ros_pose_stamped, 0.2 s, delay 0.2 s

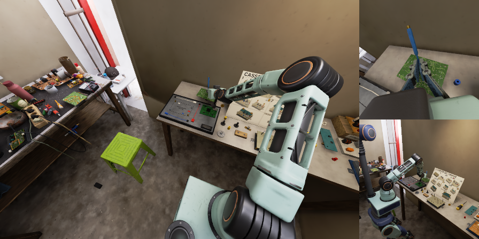R 738 222 865, 74 40 -54, 48 -88 0, 3. Base. Camera -12 162 1462, 56 22 -80, 37 -93 0
pose: {position: {x: 0.7378, y: 0.2225, z: 0.8653}, orientation: {x: -0.851, y: -0.216, z: -0.464, w: 0.119}}
gripper: {position: 0.0035}
base: {forward: 0.0000, left: 0.0000, turn_left: 0.000}

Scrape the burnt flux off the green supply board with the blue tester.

pose: {position: {x: 0.7140, y: 0.2090, z: 0.8719}, orientation: {x: -0.856, y: -0.217, z: -0.454, w: 0.118}}
gripper: {position: 0.0000}
